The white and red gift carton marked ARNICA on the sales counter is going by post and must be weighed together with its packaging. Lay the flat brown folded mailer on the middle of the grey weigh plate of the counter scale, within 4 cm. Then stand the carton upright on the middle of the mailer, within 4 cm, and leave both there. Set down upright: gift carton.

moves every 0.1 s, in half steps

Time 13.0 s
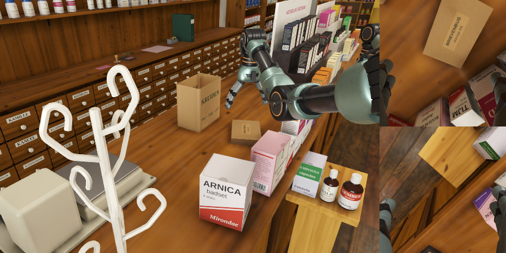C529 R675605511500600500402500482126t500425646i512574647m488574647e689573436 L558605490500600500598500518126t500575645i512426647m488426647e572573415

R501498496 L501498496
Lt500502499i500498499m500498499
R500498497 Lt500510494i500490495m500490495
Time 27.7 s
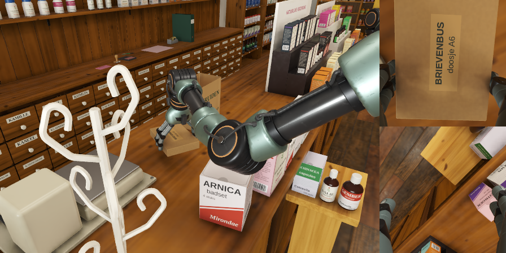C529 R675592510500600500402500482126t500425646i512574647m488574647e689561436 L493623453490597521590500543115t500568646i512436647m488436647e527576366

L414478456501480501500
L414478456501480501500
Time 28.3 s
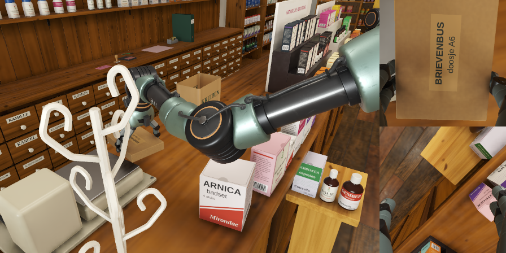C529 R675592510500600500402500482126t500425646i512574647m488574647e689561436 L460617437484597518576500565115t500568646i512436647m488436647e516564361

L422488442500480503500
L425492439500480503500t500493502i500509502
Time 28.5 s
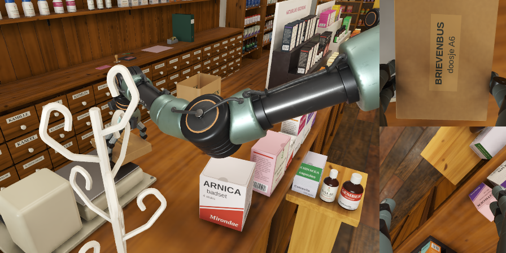C529 R675592510500600500402500482126t500425646i512574647m488574647e689561436 L453616432483597517572500569115t500568646i512436647m488436647e514560360

L428494436501478501500
L438504441501480501500
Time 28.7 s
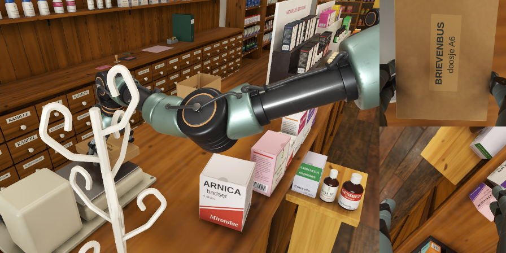C529 R675592510500600500402500482126t500425646i512574647m488574647e689561436 L445615426482597516567500575115t500568646i512436647m488436647e513557360

L450512451503484503500
L469522463501490501500
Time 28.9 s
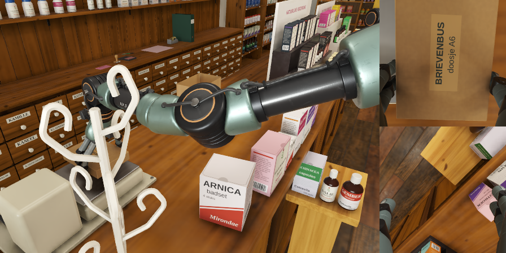C529 R675592510500600500402500482126t500425646i512574647m488574647e689561436 L437617418480597516560499580115t500568646i512436647m488436647e512556361

L484528479500494503500
L496532490
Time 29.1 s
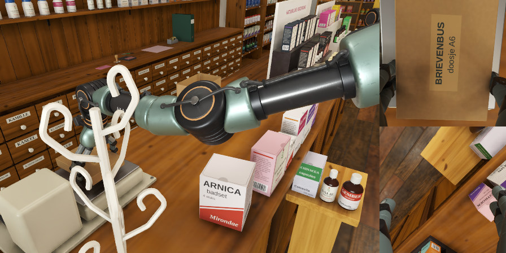C529 R675592510500600500402500482126t500425646i512574647m488574647e689560436 L434620416480597515558499581115t500568646i512436647m488436647e512555363

L503526497
L503516497
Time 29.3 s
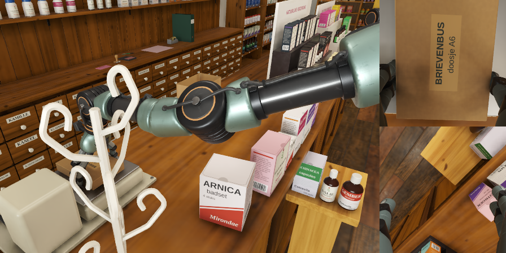C529 R675592511500600500402500482126t500425646i512574647m488574647e689560437 L434624416479597515558500582115t500568646i512436647m488436647e513556364

L506508497
L506504497
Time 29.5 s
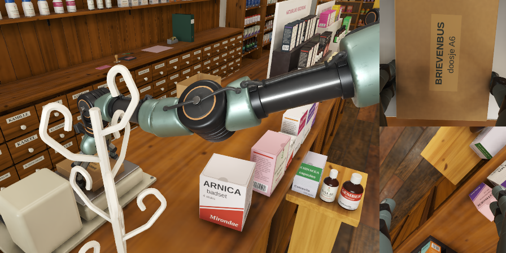C529 R675592511500600500402500482126t500425646i512574647m488574647e689560437 L434625416479596515558500582115t500568646i512436647m488436647e513556365

hold
hold
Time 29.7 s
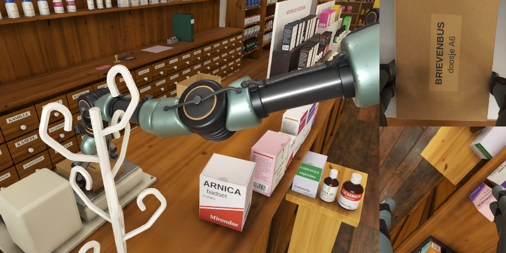C529 R675592510500600500402500482126t500425646i512574647m488574647e689561436 L434625416478596515558500582115t500568646i512436647m488436647e513556365

hold
hold
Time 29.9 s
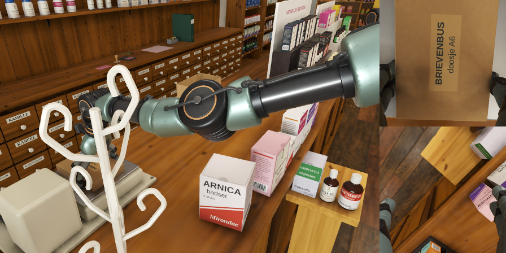C529 R675592510500600500402500482126t500425646i512574647m488574647e689560436 L434625416478596515558500582115t500568646i512436647m488436647e513556366

Lt500496501i500504501m500503501
L506500497t500501500i500501500m500501500
L506498497t500502500i500499500m500498500
L506496497t500502500i500497500m500497500
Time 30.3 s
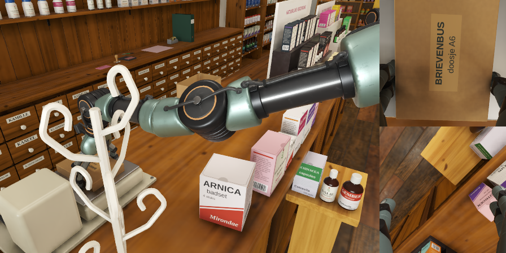C529 R675592510500600500402500482126t500425646i512574647m488574647e689560437 L434626416478596515558500582118t500570646i512435647m488435647e513556365

Lt500503500i500496500m500496500
L504492496t500507499i500491500m500493500
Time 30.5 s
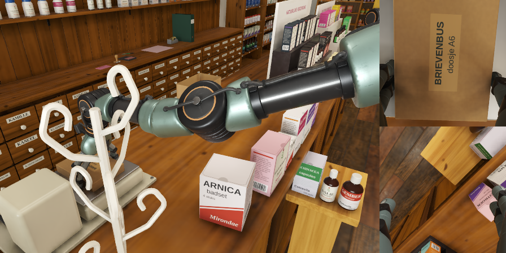C529 R675592510500600500402500482126t500425646i512574647m488574647e689560436 L434626416479597515558500582121t500571646i512433647m488433647e513556365

L506490494t500514493i500484494m500485494
L506484494m500486494
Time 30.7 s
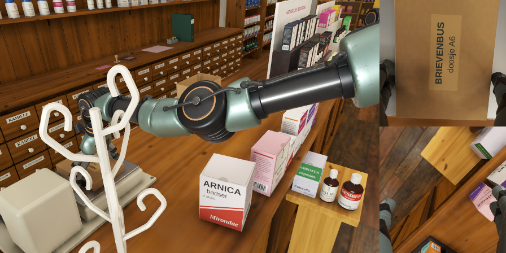C529 R675592511500600500402500482126t500425646i512574647m488574647e689560437 L434625416479597515558500582126t500576645i512426646m488428647e513556364

L508462494501500499500
L511444494
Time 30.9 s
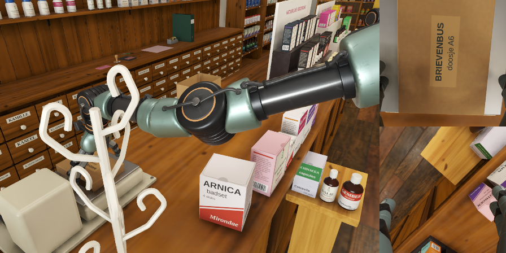C529 R675592511500600500402500482126t500425646i512574647m488574647e689561436 L434622416479597515558500582126t500585640i512417641m488417642e512556362

L518448493499504501500i500498499
L530460493497510503500m500499499
